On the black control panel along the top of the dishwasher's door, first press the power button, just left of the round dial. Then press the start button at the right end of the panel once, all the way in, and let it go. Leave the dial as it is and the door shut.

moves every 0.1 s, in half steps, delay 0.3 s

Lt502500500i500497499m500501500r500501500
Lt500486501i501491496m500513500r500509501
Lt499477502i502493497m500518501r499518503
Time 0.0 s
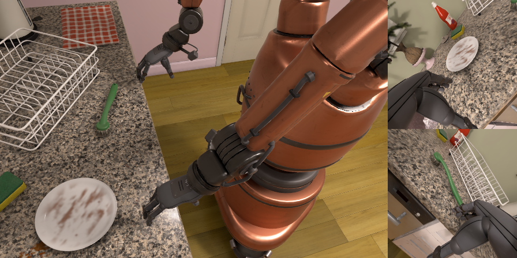C550 R479657438500600500404500474081t513490603i518589604m503590605r489590602e513537464 L498644320500600499596500526081t513510603i518411604m503411605r489410602e562532334

Lt499464501i502493497m499514502r498518502
Lt501463496i502493496m500517498r498518500
Lt505460487i501493496m500517497r500518498
Lt507462479i501493495m501517496r501517497
Lt507468474i501492494m501516494r502517495
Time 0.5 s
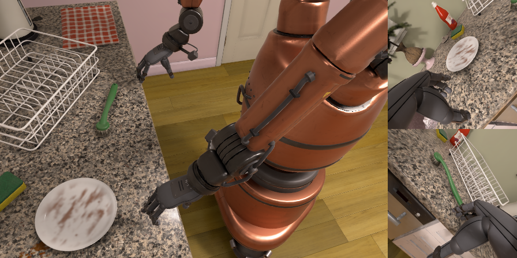C550 R479657438500600500404500473081t513490603i518589604m503590605r489590602e513537464 L498644320500600499596500526055t512482606i520402601m503427607r488428605e562532334

Lt505478479i501492494m501515493r502516494
Lt503489486i501490491m500514491r502515493
Li501490491m500513491r502514491
Li501491491m500512490r502513490
Lt502500500i501494494m500511489r502512489
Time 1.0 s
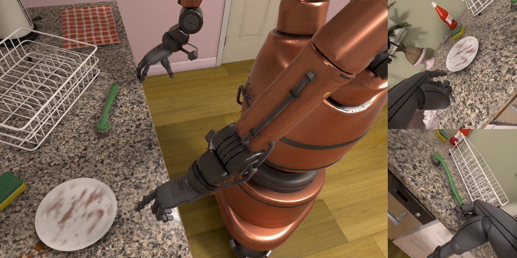C550 R479657438500600500404500473081t513490603i518589604m503590605r489590602e513537464 L498644320500600499596500526000t521432578i521390592m504454598r490455598e562532334

Rt502500500i500503499m500499500r500499500 Lt504500500m500510488r502511489
Rt500514501i501509495m500487500r500491501 Lt505500500m501508488r501509488
Rt499523502i502507497m500482501r499482503 Lt501500500m501505490r500505490
Rt499536501i502507497m499486502r498482502 Lt498500500i500500499m500502492r500502493
Rt501537496i502507496m500483498r498482500 Lt496500500m500500494r500500494
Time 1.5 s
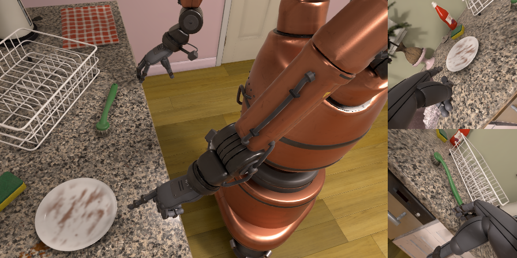C550 R479657438500600500404500473081t513490604i518591604m503589605r489589602e513537464 L498644320500600499596500526000t525430573i523379582m504472581r493475582e562532334

Rt505540487i501507496m500483497r500482498 Li500500499m500499495r500500494
Rt507538479i501507495m501483495r501483497 Lt498500500m500498495r500499495
Rt507532474i501509493m501484494r502483495 Lm500498495r500499495
Rt506522479i501510493m501485493r502484494 Lm500498496r500499495
Rt503511486i501512490m500486491r502485493 Lm500497496r500498495
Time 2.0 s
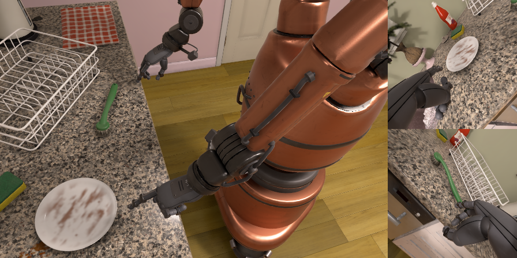C550 R479657438500600500404500473025t515543599i520601598m503560604r488560603e513537464 L498644320500600499596500526000t523430573i523380581m505475569r493478569e562532334

Ri501510491m500487491r502486491 Lm500497496r500498495
Rm501488489r502487490 Lm500498497r500498496
Rt502500500i501505494m501489489r502488489 Lr500498496
Rt504500500i501505494m500491488r502489489 Lr499497496
R509502502499500502500t504500500m500492488r501491489 L512504505499500502500
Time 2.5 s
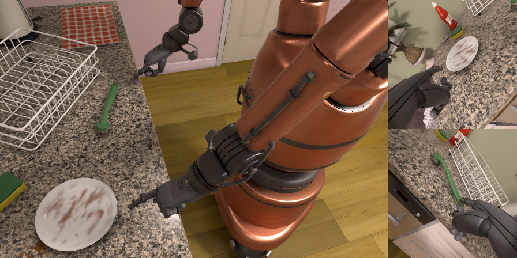C550 R479657438500600500404500473000t522570574i522616587m504538592r491536592e513537464 L498644320500600499596500526000t522430573i523380581m505471562r493475561e562532334

R520510507498500506500t501500500m500495490r500495491 L528512511499500504500
R532520512498498509500t498500500m500498492r500498493 L548524521498498509500
R544530514497498513500t496500500m500500494r500500494 L564538529497498513500
R549540514495500515500m500501495r500500495 L571548535495498515500
R546548511495498515500m500502495r500501495 L567554539495500515500
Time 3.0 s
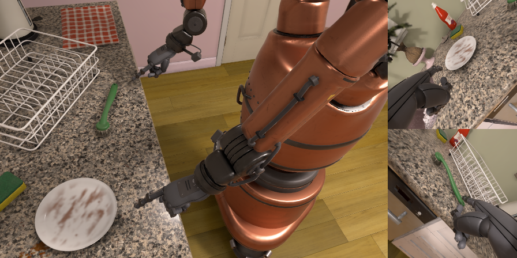C550 R482658439497600499404497473000t525570573i523621582m505525574r493522576e512539465 L502646322497600499596503527000t522430573i523380581m505470561r492472557e562532333

R542554507495498515500m500502495r500501495 L560560541495500515500
R537558506495498515500m500502495r500501495 L551566545497498516500
R530562502495498515500m500503496r500501495 L543570548497498516500
R523564501494500516500m500503496r500502495 L536574550494498516500
R517568499494500516500m500502498r500502495 L526578549494498516500
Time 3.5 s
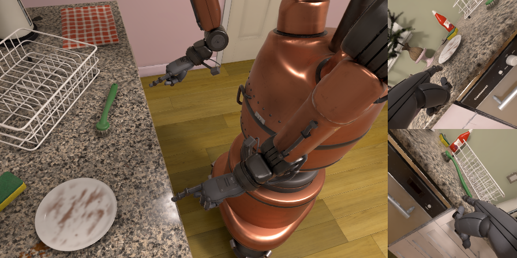C550 R494671442484599495405483472000t522570573i523621581m505527565r493523567e505556467 L520661332484599494595517527000t522430573i523380581m505470561r492472557e561543326

R510570495495498515500r500502496 L516580548495498515500
R504570493497498516500r499502496 L506582548495498515500
R499570492497498516500r499503496 L500586545495498515500
R494570492495498515500 L492588543497498516500
R488568490495498515500r500501499 L483588538497498516500
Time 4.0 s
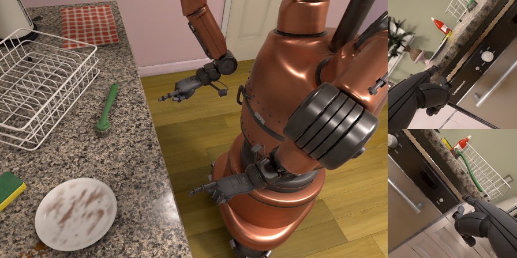C550 R498690441470595490409468472000t522570573i523621581m505530561r493525560e501585465 L527682346470595490591532528000t522430573i523380581m505470561r492472557e552577322

R485564490495498515500 L478584531495500515500
R482554490495500512500 L473574522495500512500
R482542493496500510500 L475560510496498510500
R484532494498500509500 L479544503498498509500
R490520496499500504500 L487526499
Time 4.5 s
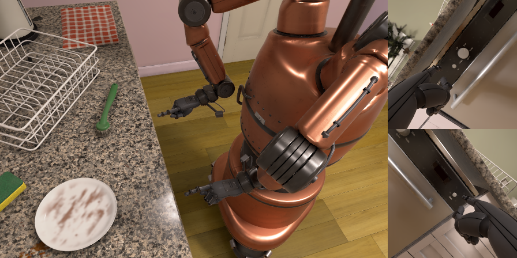C550 R495708438457589486415454472000t522570573i523621581m505530561r492528556e506609463 L522706356457589486585546527000t522430573i523380581m505470561r492472557e551610330

L496510499
hold
hold
L497498500
L480498499
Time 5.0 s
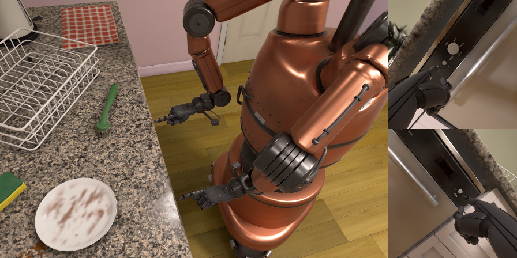C550 R492714437452587484418450473000t522570573i523621581m505530561r492528556e510617462 L518714357453587484582550528000t522430573i523380581m505470561r492472557e553620336

L463496494
L455496490
L455496490
L460496492
L468498491
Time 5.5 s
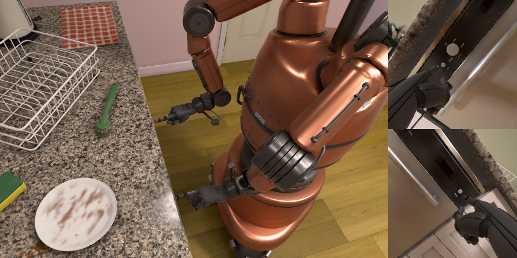C550 R492714437453587484418450473000t522570573i523621581m505530561r492528556e510617463 L513714356453587484582550528000t522430573i523380581m505470561r492472557e552619336

L474500491
L477498493i500500501
L475498492i500501502
Li501501502
Li503498498
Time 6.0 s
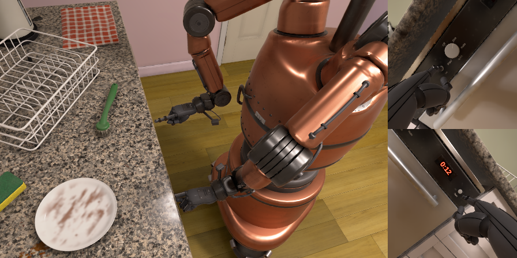C550 R492714437452587484418450473000t522570573i523621581m505530561r492528556e510617462 L505714354452586484582550527000t522430573i522380581m505470561r492472557e549617337

Li505496495
R494500498 L482500493i506495492
R482500490 L500500497i507496494
R469498481 L520498504i507496494
R460496479 L548500515i505496494
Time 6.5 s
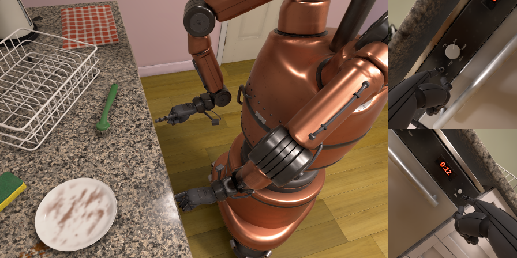C550 R492714437452587484418450473000t522570573i523621581m505530561r492528556e510617462 L504714354450585484580553527000t522430573i521381584m505470561r492472557e550618338

R460496479 L567500521i499495493
R463496484 L567498521i496497496e519516490
R471498488 L557500517i495499499
R474500491 L539500513
R477500493i500503496 L525500508
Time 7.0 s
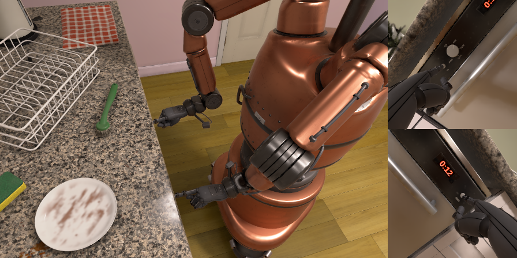C550 R483714432453587484418450473000t522570573i523621581m505530561r492528556e509614460 L515714357452586484582550528000t522430573i527378579m505470561r492472557e551619337

R474498493i502505493 L512500505i500499499
Ri502505493
Ri504504493 L498502499i500500499
R477494496i505504493 Li500501500
R476494495i506504493 Li500501501
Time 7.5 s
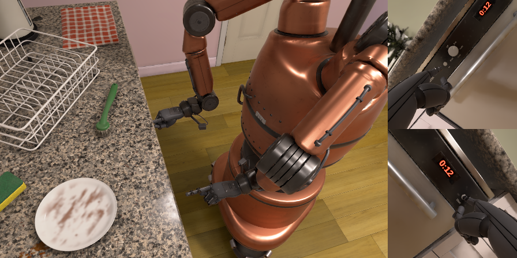C550 R480714431451586484419448473000t522570573i521621581m505530561r492528556e509615460 L523713360453587484582550527000t522430573i523378581m505470561r492472557e554622336

R478494494i506504493
Ri507504493
Ri507504493 L496502499
hold
hold
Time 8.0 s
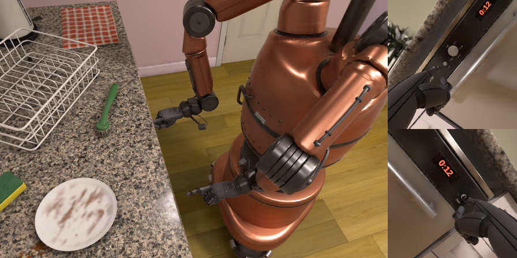C550 R480714431450585483419448473000t522570573i522621582m505530561r492528556e510615460 L523714360453587484582550528000t522430573i523379581m505470561r492472557e554622336

Ri505504493
hold
Ri504505493
hold
Ri503505493
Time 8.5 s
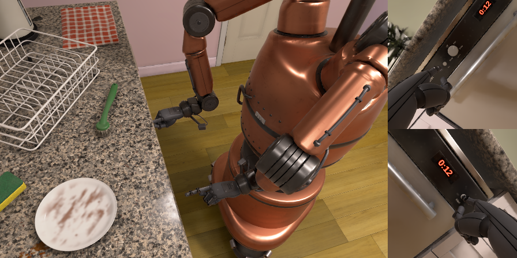C550 R480714431450585483419448474000t522570573i523620582m505530561r492528556e510615460 L523714360453587484582550528000t522430573i523379581m505470561r492472557e554622336

R489496498
R507496504i503504493
R533496510i502504493
R561498521i500503495
R567500524i498498503 L503498500
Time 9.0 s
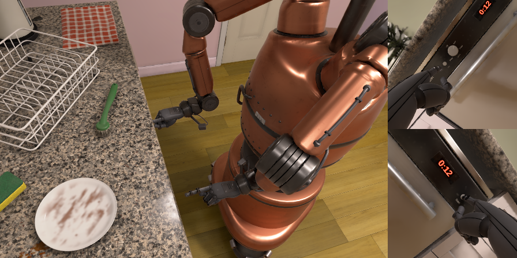C550 R480714431450585483419447474000t522570573i524622580m505530561r492528556e510615460 L523714360453587484582550528000t522430573i523379581m505470561r492472557e554622336

R560500520i498496506
R545500515i498496506
R532500509
R519500506 L500500500
Ri500499501
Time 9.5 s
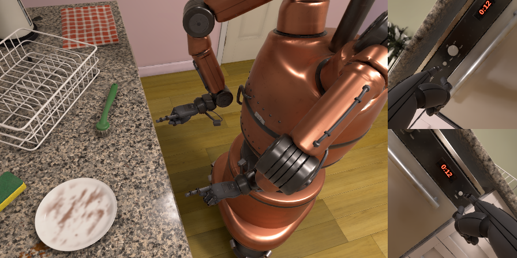C550 R494714436452587485418450473000t522570573i523622579m505530561r492528556e510617462 L523714360453587484582550527000t522430573i523379581m505470561r492472557e554622336

hold
hold
hold
hold
hold
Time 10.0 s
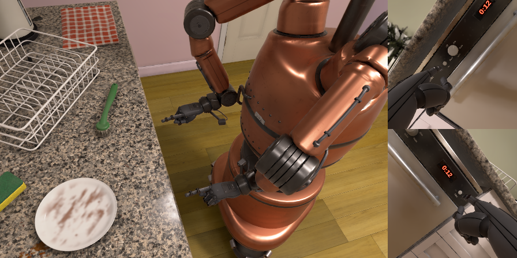C550 R498714437453587484418450473000t522570573i523620581m505530561r492528556e511618462 L523714360453587484582550528000t522430573i523379581m505470561r492472557e554622336

Rt499496506i499495505m500500506r500500506 Lt499505506i499506506m500500506r500501506
Rt493462528i496462523m499521537r498520537 Lt493538528i496539523m499478537r498480537
Rt491432531i495467522m499555543r498557545 Lt491569531i495533522m499444543r498443545
Rt493432521i497480513m499551532r498560533 Lt493566522i497520513m499449532r498440533
Rt496451504i499496503m500535509 Lt496548505m500461509
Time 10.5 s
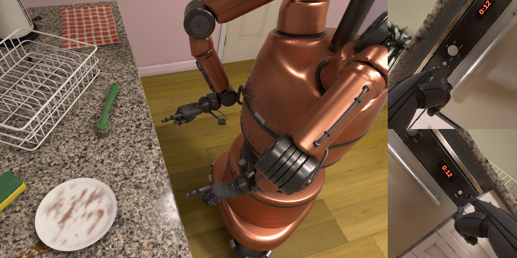C550 R498714437453587484418450473000t521568577i522617585m505530565r492527561e511618462 L523714360453587484582550528000t521432577i522383585m505471565r492473561e554622336

Rt499475498m500517500r500516498 Lt498525497m500483500r500483498
Rt499489498r500506499
hold
L500498500
L502498501
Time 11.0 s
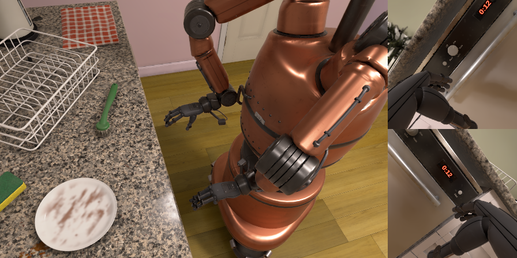C550 R498714437453587484418450473081t513492604i518590604m504586606r490588602e511618462 L523714360453587484582550528081t513507604i518410604m504412606r490412602e554622336

L502498501
hold
hold
hold
hold
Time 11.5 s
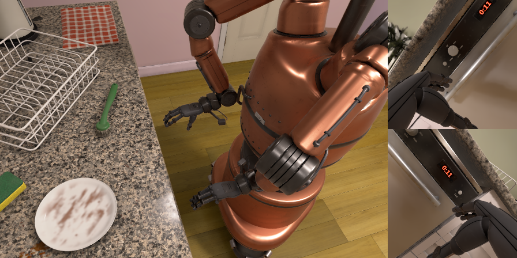C550 R498714437453587484418450473081t513490603i518589604m504589605r490590602e511618462 L523714360453587484582550528081t512511603i518410604m504410606r489410602e554622336

hold
hold
hold
hold
hold
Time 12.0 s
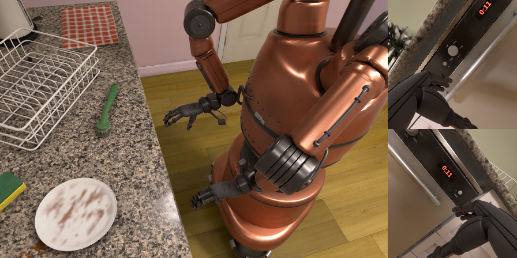C550 R498714437453587484418450473081t513490603i518589604m504589605r490590602e511618462 L523714360453587484582550528081t512511603i518410604m504410606r489410602e554622336

hold
hold
hold
hold
hold
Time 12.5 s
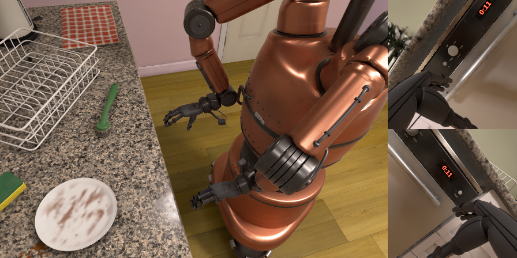C550 R498714437453587484418450473081t513490603i518589604m504589605r490590602e511618462 L523714360453587484582550528081t512511603i518410604m504410606r489410602e554622336

hold
hold
hold
hold
hold
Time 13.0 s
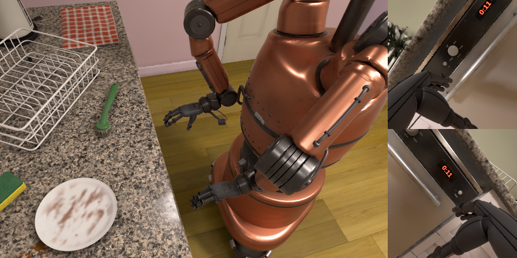C550 R498714437453587484418450473081t513490603i518589604m504589605r490590602e511618462 L523714360453587484582550528081t512511603i518410604m504410606r489410602e554622336

hold
hold
hold
hold
hold
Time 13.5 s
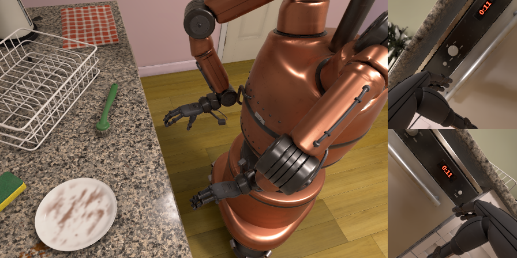C550 R498714437453587484418450473081t513490603i518589604m504589605r490590602e511618462 L523714360453587484582550528081t512511603i518410604m504410606r489410602e554622336

hold
hold
hold
hold
hold
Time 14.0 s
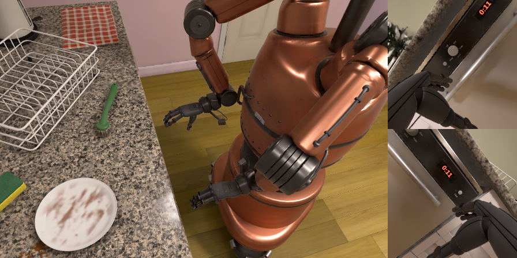C550 R498714437453587484418450473081t513490603i518589604m504589605r490590602e511618462 L523714360453587484582550528081t512511603i518410604m504410606r489410602e554622336

done
